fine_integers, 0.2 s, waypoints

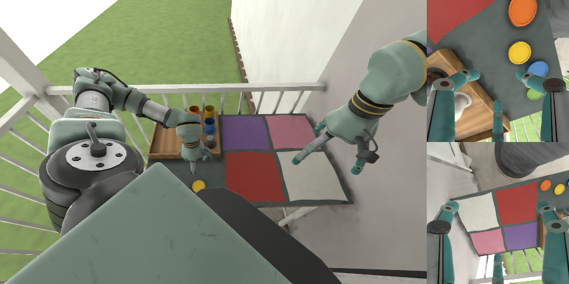R 452 -13 341, 0 0 -100, 0 100 0, 142, tips 0 -82 147, 71 41 147, -71 41 147. L 288 337 94, 0 0 -100, -74 -68 0, 73, tips 0 45 146, 38 -22 146, -39 -22 147. Base. Head 41 53. Camera 79 50 703, 45 40 -80, 66 -75 0
45248,-1250,34122,-48,-31384,5,14210,0,-8181,14668,7069,4080,14674,-7069,4080,14674,28811,33673,9430,-28723,12638,-9,7306,0,4458,14646,3845,-2209,14613,-3865,-2241,14662,0,0,0,7192,9214

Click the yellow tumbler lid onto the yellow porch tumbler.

45263,-1229,34114,-51,-31394,-9,14210,0,-8180,14669,7068,4079,14675,-7068,4079,14675,26209,30452,7061,-28753,12647,-19,7368,0,4483,14650,3876,-2228,14617,-3898,-2260,14666,4,-2,-3,7172,9200
